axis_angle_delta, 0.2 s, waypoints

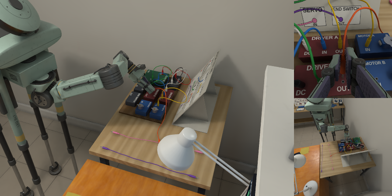R 548 458 95, 78 8 -62, 12 -99 2, 9. Base. Camera 1243 -664 1059, -43 66 -61, 84 54 0

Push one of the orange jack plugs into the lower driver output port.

position: 0.0 -0.1 -0.3; gripper: 0.0
base: 0.0 0.0 0.0
